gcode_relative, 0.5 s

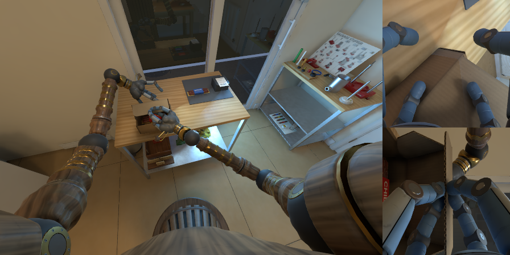R 656 144 189, 69 72 6, 46 -50 73, 2, tips 0 -11 179, 13 -1 178, 3 11 178, -10 0 178. L 845 139 124, 1 -74 -68, 50 -58 64, 108, tips 0 64 179, 65 0 179, 2 -64 179, -65 0 179. Base. Camera 109 -9 756, 58 -8 -81, -13 -99 0

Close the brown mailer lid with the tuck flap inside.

T1 G91 G1 X1.5 Y2.9 Z-5.7 A0.2 B-0.6 C-0.5 S4.0
T1 M100 (thumb) 0.0 -17.6 10.2
T1 M100 (index) 20.3 7.0 12.0
T1 M100 (middle) 9.1 24.2 15.1
T1 M100 (ring) -21.9 -3.3 13.8
T2 G91 G1 X1.3 Y-1.9 Z-0.2 A-0.1 B0.2 C-0.4 S113.7
T2 M100 (middle) -1.1 -1.2 0.1
